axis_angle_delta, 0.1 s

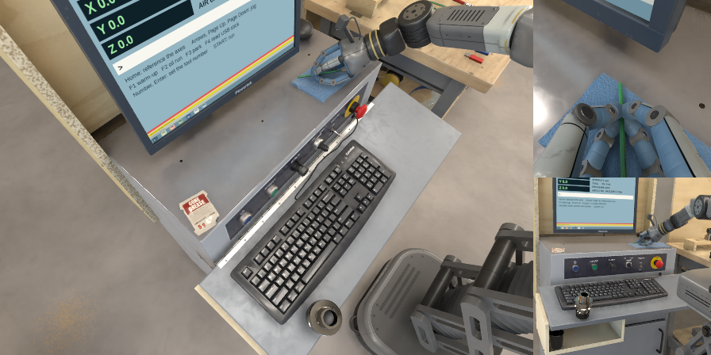R 692 -20 987, 66 47 -59, 7 -82 -57, 2, tips 0 -7 123, 6 0 123, 0 8 123, -8 0 123. Camera 392 498 1498, 34 -37 -86, -75 -66 -1

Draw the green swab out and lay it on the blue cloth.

position: 0.1 0.0 0.2; gripper: 0.0; thumb: 0.0 0.3 -0.2; index: -0.7 0.0 -0.4; middle: 0.0 -0.7 -0.3; ring: 0.5 0.0 -0.2
